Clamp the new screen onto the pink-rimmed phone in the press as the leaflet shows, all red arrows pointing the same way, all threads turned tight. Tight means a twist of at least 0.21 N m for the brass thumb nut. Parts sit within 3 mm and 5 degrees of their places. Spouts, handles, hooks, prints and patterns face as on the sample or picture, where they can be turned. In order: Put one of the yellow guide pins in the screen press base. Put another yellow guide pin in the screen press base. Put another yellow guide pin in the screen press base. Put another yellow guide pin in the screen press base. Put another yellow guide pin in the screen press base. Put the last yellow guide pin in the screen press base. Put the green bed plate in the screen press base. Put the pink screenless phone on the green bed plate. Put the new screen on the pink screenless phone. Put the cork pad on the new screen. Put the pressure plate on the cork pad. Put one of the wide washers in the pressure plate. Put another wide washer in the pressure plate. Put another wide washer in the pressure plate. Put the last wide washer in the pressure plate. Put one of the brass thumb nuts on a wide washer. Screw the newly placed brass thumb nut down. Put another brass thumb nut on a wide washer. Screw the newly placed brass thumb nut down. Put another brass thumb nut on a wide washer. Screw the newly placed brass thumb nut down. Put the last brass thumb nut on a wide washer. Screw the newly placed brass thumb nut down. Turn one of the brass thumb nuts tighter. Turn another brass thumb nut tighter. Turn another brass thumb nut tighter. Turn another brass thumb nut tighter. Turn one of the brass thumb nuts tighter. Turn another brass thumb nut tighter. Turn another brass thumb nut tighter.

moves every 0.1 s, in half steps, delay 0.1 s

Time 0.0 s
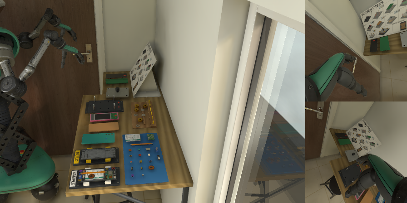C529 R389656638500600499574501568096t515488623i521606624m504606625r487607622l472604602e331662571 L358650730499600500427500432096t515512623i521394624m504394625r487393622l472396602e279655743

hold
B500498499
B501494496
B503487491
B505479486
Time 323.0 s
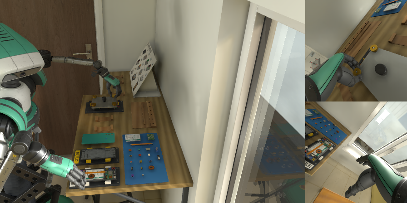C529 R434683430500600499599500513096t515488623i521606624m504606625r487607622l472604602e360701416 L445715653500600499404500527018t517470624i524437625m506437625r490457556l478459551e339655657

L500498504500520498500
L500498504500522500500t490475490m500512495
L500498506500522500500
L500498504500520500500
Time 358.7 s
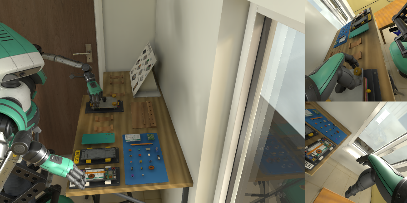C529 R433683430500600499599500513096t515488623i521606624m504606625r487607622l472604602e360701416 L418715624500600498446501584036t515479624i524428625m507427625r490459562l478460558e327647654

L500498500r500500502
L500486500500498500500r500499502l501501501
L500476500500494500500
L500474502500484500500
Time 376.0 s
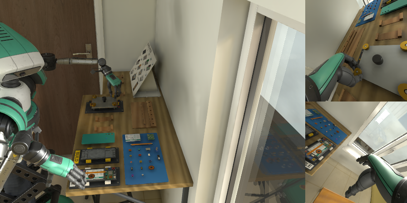C529 R434683430500600499599500513096t515488623i521606624m504606625r487607622l472604602e360701416 L445714653500600500421500562018t520470624i524438626m506437625r490460557l479460552e346660656

L500498502500510500500
L500498502500508500500t493474490i498514495
L500498502500508500500
L500500502500506500500
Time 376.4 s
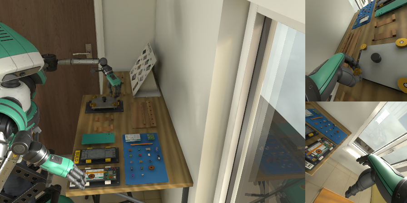C529 R433683430500600499599500513096t515488623i521606624m504606625r487607622l472604602e360701416 L445714653500600500427500568017t520470624i524438626m506437625r490458556l478459551e348661656

L500498502500506500500t491474490r500499499l500499500
L500498502500506500500
L500500502500508500500
L500498502502508500500
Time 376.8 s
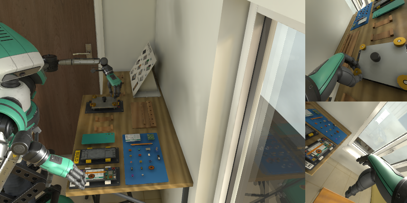C529 R433683430500600499599500513096t515488623i521606624m504606625r487607622l472604602e360701416 L445714653500600499430501571017t520470624i524438626m506437625r490457556l478458551e349662656

L500498502502508500500
L500500502500506500500t490475490m499512495
L500500502500506500500
L500500502500508500500
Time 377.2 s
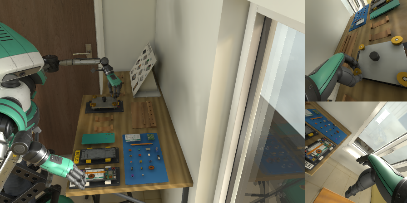C529 R433683430500600499599500513096t515488623i521606624m504606625r487607622l472604602e360701416 L445714653500600500433500574017t519470624i524438626m506437625r490457556l478458551e350663656

L500500504500508500500
L502500504500508500500t489475490
L502500504500506500500
L502500504502508500500
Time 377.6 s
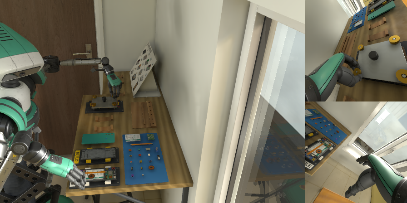C529 R433683430500600499599500513096t515488623i521606624m504606625r487607622l472604602e360701416 L445714653500600499437501577017t519470624i524438626m505437625r490457556l478458551e351664656

L502500504502508500500
L502500504500508500500
L502500504500506500500
L502500504500506500500t489475490
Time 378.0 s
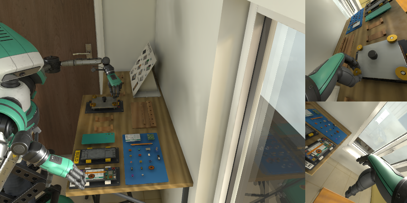C529 R433683430500600499599500513096t515488623i521606624m504606625r487607622l472604602e360701416 L445714653500600499441500580017t517470624i524438626m505437625r490457556l478458551e352664656

L502500504500508500500
L502500504500508500500
L502500504502508500500
L502500504502508500500
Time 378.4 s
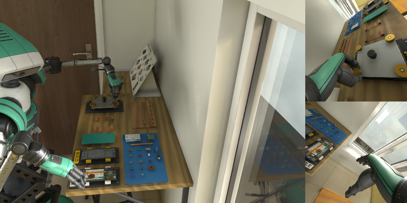C529 R433683430500600499599500513096t515488623i521606624m504606625r487607622l472604602e360701416 L445714653500600499444501583017t516470624i524438626m505437625r490457556l478458551e354665655

hold
L502500504500506500500
L502500504500508500500
L502500504500508500500
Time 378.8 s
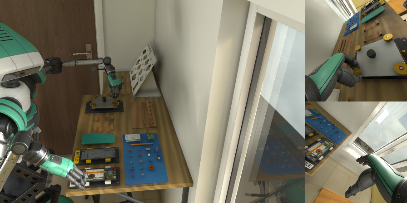C529 R433683430500600499599500513096t515488623i521606624m504606625r487607622l472604602e360701416 L445714653500600499448500585017t516470624i524438626m505437625r490457556l478458551e355665655

L502500504502508500500
L502500504502508500500
L502500504500508500500
L502500504500508500500e508496498
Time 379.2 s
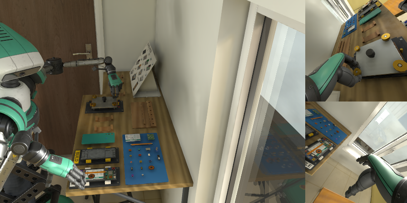C529 R433683430500600499599500513096t515488623i521606624m504606625r487607622l472604602e360701416 L445714653500600500452500588017t516470624i524438626m505437625r490457556l478458551e357666655

hold
L502500504502506500500
L502500504500508500500
hold
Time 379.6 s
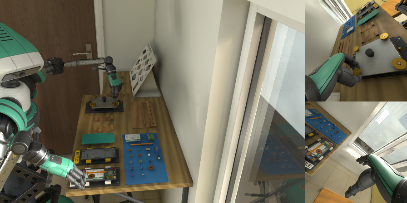C529 R433683430500600499599500513096t515488623i521606624m504606625r487607622l472604602e360701416 L445714653500600500456500590018t516470624i524438626m505437625r490457556l478458551e358666655

hold
L502500504502508500500
L502500504502516500500
L502500504500520500500
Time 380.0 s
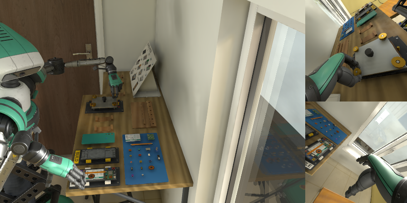C529 R433683430500600499599500513096t515488623i521606624m504606625r487607622l472604602e360701416 L445714653500600499459500591018t516470624i524438626m505437625r490457556l478458551e359666654

L502500504500522500500
L502500504502522500500
L502502504502520500500
L502502504500514500500
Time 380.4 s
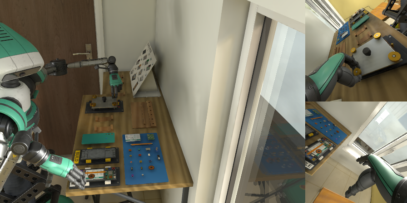C529 R433683430500600499599500513096t515488623i521606624m504606625r487607622l472604602e360701416 L445714653500600499473501596018t515470624i524438626m505437625r490457556l478458551e363667653

L502502502500510500500
L500500502500498500500
hold
hold
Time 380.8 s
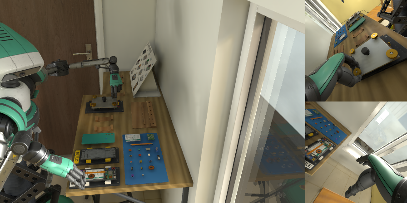C529 R433683430500600499599500513096t515488623i521606624m504606625r487607622l472604602e360701416 L445714653500600499477501597018t515470624i524438626m505437625r490457556l478458551e365668652

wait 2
Lt495484495i498510497m500508497
Lt498496499i500502499m500502499
Lt500501500i500499500m500499500
Lt499501500i500499500m500499500
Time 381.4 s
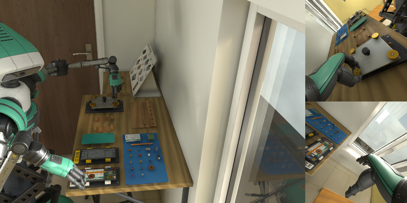C529 R433683430500600499599500513096t515488623i521606624m504606625r487607622l472604602e360701416 L445714654500600499476501597020t516471624i524437626m505436625r490457556l478458551e364668653

Lt499502500i500499500m500498500
Lt499502500i500498500m500498500
Lt499507500i499492500m500493500r500501502l500501501
Li499490499m501493500r500503503l501502505
Li499494499m501495500r500502506l500501503
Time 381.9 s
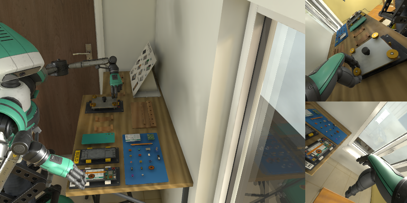C529 R433683430500600499599500513096t515488623i521606624m504606625r487607622l472604602e360701416 L445714654500600499476501597027t515474624i524433626m505432626r490457556l478458551e365668652

Lm501499500r500501504l501501506
Li500501500l500501504
Lr500500502
Li500501500r500500502l500501502
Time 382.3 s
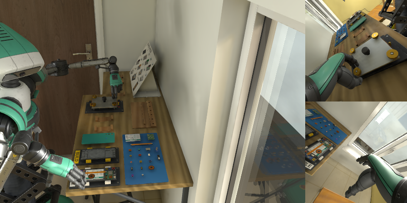C529 R433683430500600499599500513096t515488623i521606624m504606625r487607622l472604602e360701416 L445714654500600499476501597037t515479624i523427625m506427626r490460561l478460557e365668652

Lr500500502
L500496498r500500502l501500501
L500482498500498500500r500500502
L500470496500492500500r500500502
L503468484500480500500
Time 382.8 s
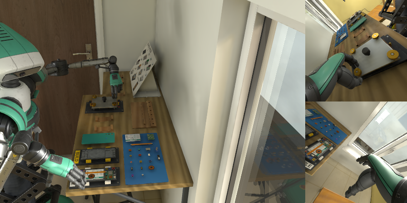C529 R434683430500600499599500513096t515488623i521606624m504606625r487607622l472604602e360701416 L445713654500600499476501597037t515479624i523427625m506428626r490460564l479461559e365667653

L503476470500472500500
L506484460500466500500
L506490454500462500500
L506496452500460500500
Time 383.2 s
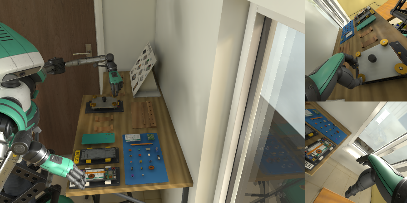C529 R433683430500600499599500513096t515488623i521606624m504606625r487607622l472604602e360701416 L446708648500600500459500591037t515479624i523427625m506428626r490460566l479461559e358665654

L506498452500462498500
L506500452500462498500
L506502452500462500500
L508504452498462500500
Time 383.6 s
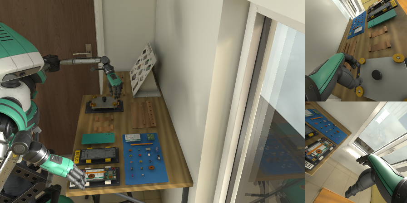C529 R433683430500600499599500513096t515488623i521606624m504606625r487607622l472604602e360701416 L447708638500600501435499576037t515479624i523427625m506428626r490460566l479461559e350662656

L508508454498464500500
L503516464498468500500
L503524474500476498500
L500528488
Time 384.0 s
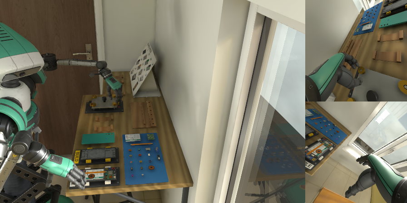C529 R433683430500600499599500513096t515488623i521606624m504606625r487607622l472604602e360701416 L449710629500600500418500557037t515479624i523427625m506428626r490460566l479461559e347660656

L500526496500496500500
L500516500
hold
hold
